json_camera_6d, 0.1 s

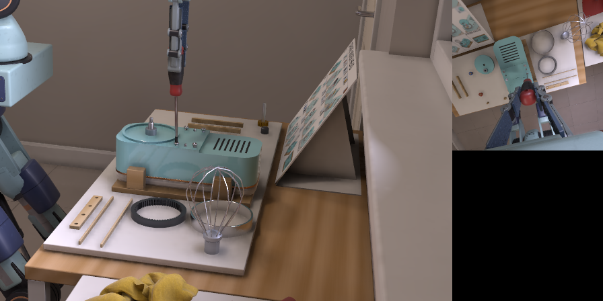R -96 -181 1427, -7 93 36, -17 35 -92, 31. Base. Camera 1366, 6 -93 -35
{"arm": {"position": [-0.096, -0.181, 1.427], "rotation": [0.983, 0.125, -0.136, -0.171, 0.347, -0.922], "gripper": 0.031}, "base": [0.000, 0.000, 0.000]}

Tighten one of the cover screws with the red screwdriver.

{"arm": {"position": [-0.095, -0.178, 1.428], "rotation": [0.979, 0.130, -0.156, -0.191, 0.337, -0.922], "gripper": 0.022}, "base": [0.000, 0.000, 0.000]}
